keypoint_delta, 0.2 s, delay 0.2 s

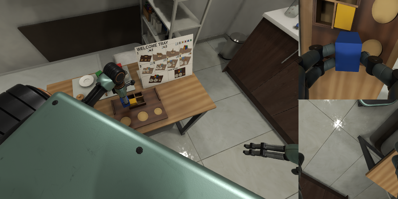R 410 462 19, 0 100 0, -89 0 46, 126, tips 0 -75 146, 12 74 147, -12 74 147. L -148 645 351, 0 100 0, 47 0 -88, 31, tips 0 24 145, 12 -24 146, -12 -24 146. Base. Camera 802, 0 88 48, 100 0 0

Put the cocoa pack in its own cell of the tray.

R501501502 L501500502493500512507500486t500487496i500510497m500509497 B533506413
